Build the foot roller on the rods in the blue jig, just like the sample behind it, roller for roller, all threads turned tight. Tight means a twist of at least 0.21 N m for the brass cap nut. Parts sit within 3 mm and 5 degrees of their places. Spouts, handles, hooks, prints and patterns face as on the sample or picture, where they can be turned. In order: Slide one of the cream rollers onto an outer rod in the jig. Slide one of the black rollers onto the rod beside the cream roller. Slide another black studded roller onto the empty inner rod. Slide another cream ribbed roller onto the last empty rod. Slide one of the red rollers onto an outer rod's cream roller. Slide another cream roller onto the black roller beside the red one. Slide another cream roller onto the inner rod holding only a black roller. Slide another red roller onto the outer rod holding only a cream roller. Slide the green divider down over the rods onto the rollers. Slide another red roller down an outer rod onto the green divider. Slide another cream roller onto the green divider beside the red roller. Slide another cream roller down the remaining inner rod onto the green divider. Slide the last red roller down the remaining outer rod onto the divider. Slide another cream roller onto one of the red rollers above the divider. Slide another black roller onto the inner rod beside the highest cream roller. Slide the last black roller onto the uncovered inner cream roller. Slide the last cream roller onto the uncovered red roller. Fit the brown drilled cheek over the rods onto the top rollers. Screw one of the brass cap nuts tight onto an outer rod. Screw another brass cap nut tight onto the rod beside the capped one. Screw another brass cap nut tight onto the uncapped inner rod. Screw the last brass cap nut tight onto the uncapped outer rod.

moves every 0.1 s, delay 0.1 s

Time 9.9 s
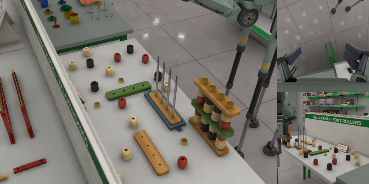C540 R567694722500600500514500401120e559657636

hold
B502499504
B509496514
B518493529
B527490544
B533488555
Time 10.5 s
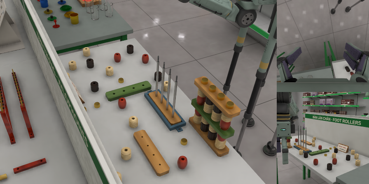C540 R555694714500600500521500402120e554657627

B539486563
B542485569
B544484572
B544485571
B542486567
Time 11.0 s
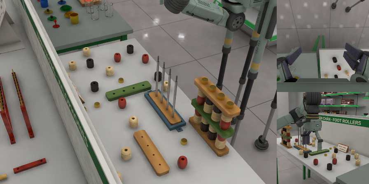C540 R520694679500600500545500411120e541657595

B537487560
B530489551
B522491538
B514494524
B506498510
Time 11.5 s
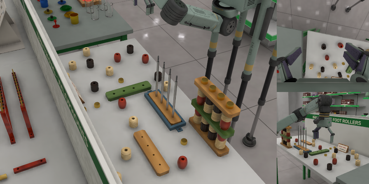C540 R503694653500600500559500419120e537657574

hold
hold
hold
hold
hold
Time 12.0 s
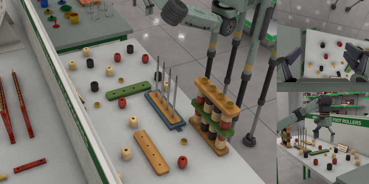C540 R503694652500600500560500420120e537657572

hold
R494503496501506499500
R486507492502513497492
R475512485502523495500
R467517480502531494486e490521501
R461520477502537492500e492509506
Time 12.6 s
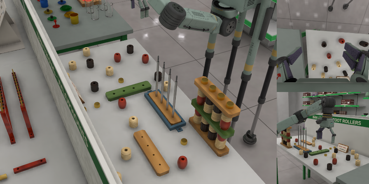C540 R497696648504600502543500410114e535663571

R457521476502540491492e490505513
R456521475500542491500e487501522
R456521475498542492490e484500529
R455520475497542492500e485497535
R455521475496542493490e483500539
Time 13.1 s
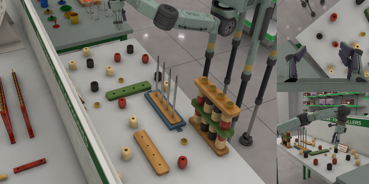C540 R475707635521598495473500404096e528667580

R455520475494542494500e483506541
R455520475492543495490e484511540
R456519476492542496500e488511535
R456519475491543497490e491510528
R457518476490542499500
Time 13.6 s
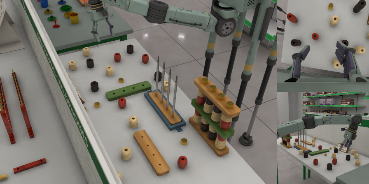C540 R451718622520593469413501450079e520671601

R456518476489542500489
R455517476489542501500
R456516477490541502490e503502485
R458514478491540504500
R461511480492537505493
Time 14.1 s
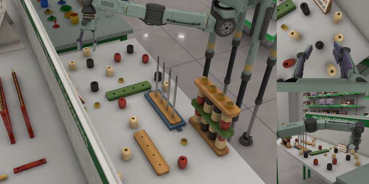C540 R428728609489585448403501524062e518676604

R466509483494532505500
R473506487495525505500
R481502493497516504500
R488500497498510503500
R494499499499505502500
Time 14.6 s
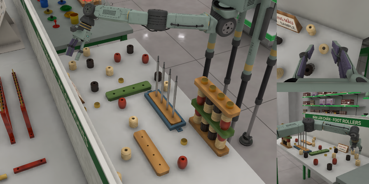C540 R413732601458578453426501568055e520677592

Re502496498
hold
hold
R500500500
hold
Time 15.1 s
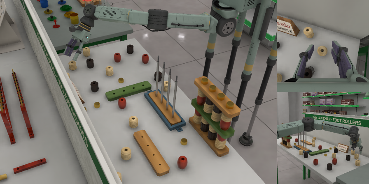C540 R411732601455576454429501571055e521676591

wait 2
R500507499
R500514498501500500500
R500521498
R500523498
R501521499
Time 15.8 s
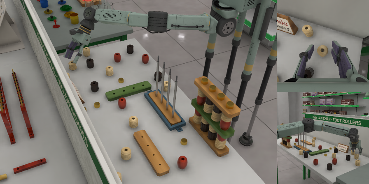C540 R411739600455577455429500571055e520680590

R500513499
R500506500
hold
hold
R500500500500500500460
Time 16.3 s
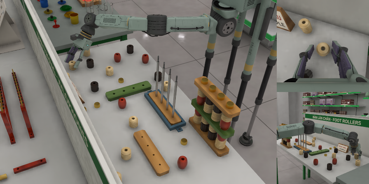C540 R411744600455577455429500571055e520682590

R500500500500500500460
R500500500500500500460
R500500500500500500460
R500500500500500500460
R500500500500500500490
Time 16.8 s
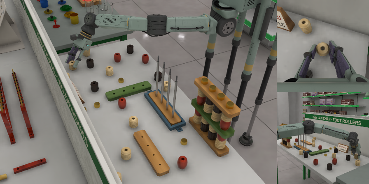C540 R411744600455577455429500571038e520682590

R500500500500500500490
R500500500500500500490
R501495500
R501488499e502489500
R505479495e506484493
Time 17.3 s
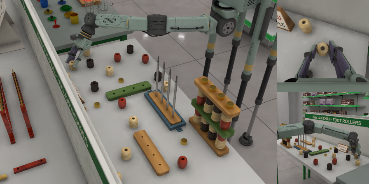C540 R411743600455577455429500571037e520682590

R513473489e511480482
R523472480e518476470
R532472472e526471462
R537474468e532473458
R539475467500500499500e534486455
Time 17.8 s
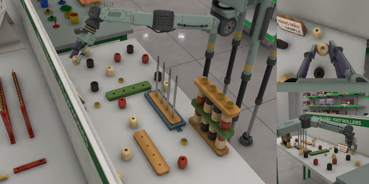C540 R420730592454576455430500571037e528670578

R539475467e534498455
R539475465e536499458
R539475466500500500500e537501461
R539474466e540497465
R538475466e538500470
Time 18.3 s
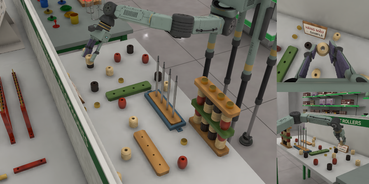C540 R441716574454576455430499572037e547666555

R539473465e541502471
R539475466500500499500
R538475466
R539475466
R540475466
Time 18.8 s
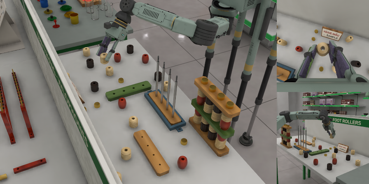C540 R464701555454576455430500572037e574664539

R540476466500500500500e547493488
R540477467e547494491
R541478466e547497493
R541480467e545502494
R542480466e546503496
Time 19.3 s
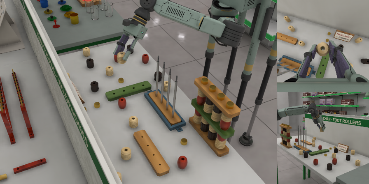C540 R483690539453576456431499572037e594662535

R543481467e545504498
R543483467500501499500e544506500
R543486468e542508502
R544488467e541509504
R546489468e541511505
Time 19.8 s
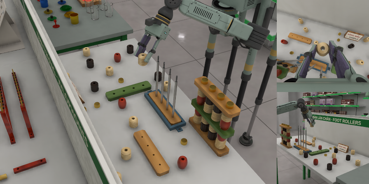C540 R506681521453577456432500573037e618665534

R546492469e539513506
R545496471500500500500e536515507
R539499475e531513508
R532501481
R524502486
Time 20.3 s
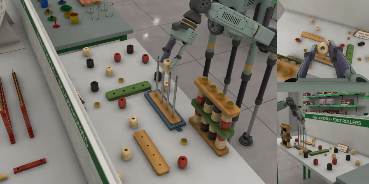C540 R531677505453577456432499573037e641674538

R515502492
R509502495
hold
hold
hold
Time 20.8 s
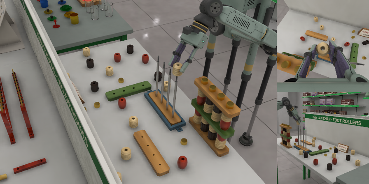C540 R537678501453577456432500573037e644676539

hold
hold
R499507500
R499515500
R500522500
R500526500e507513501
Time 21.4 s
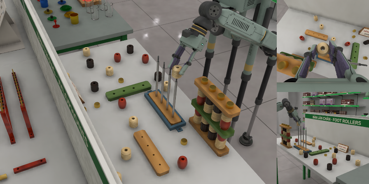C540 R537684501453577456431500573037e645679539

R500533500e510517502
R500540500
R500547500500501500500
R500552500
R500554500
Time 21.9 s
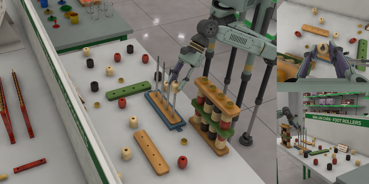C540 R537703501453577456432500573037e648689539

R500552500e508527505
R500549500e508524506
R500546500e504523505
R500538500
R500531501
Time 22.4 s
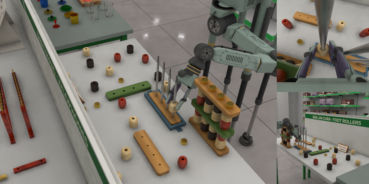C540 R537730501453577456432500573037e652704542

R500519501
R500512500500500500510
R500505500500500500505
hold
R501500500
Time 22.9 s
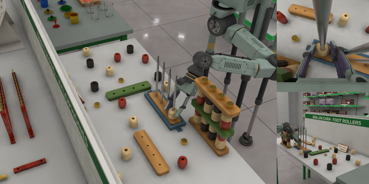C540 R537737501453576456432500573042e653710543

hold
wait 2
R505496504
R510491510
R516486516
R518482521500499500500
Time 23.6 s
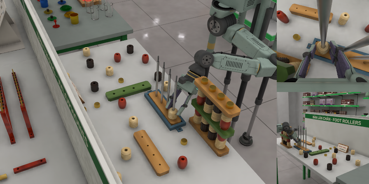C540 R539736503453577456432500573042e655710544

R513479525500497500500
R504477529500495500503
R497473536501493499503
R493469542501491499500
R490467544500490500500
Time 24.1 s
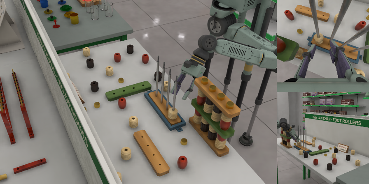C540 R544724518456577453427500569045e658702545

R487467544500490500500e464458479
R481469544500489500500e452450478
R476472542500488500500e442441483
R469476539501488500503e433442488
R464480535501488500500e427449494
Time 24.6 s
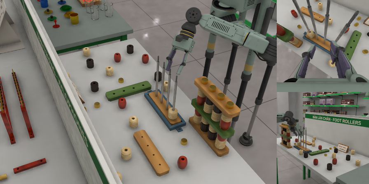C540 R536708540466576445415500553045e637679535

R459489528500489500500e426462499
R454497522500491500500e428473503
R450506515500493500500e434484506
R447512510500495500500
R447517506500496500500
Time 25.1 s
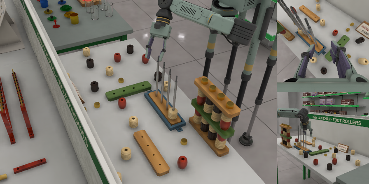C540 R514703554477577440407500536048e599660535

R448519504500497501503
R448521503500498501500
R448522501500498501503
R447523500500498501500e456513514
R448524499e459514516
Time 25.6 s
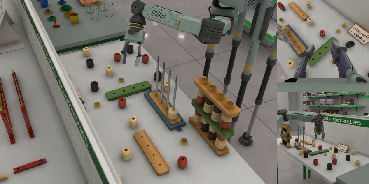C540 R486713557482577438404501529053e570663541

R449525499500499500500e460519517
R450525498e462520519
R451525497500500501500e466520519
R455523497500500501500e469519520
R463520497
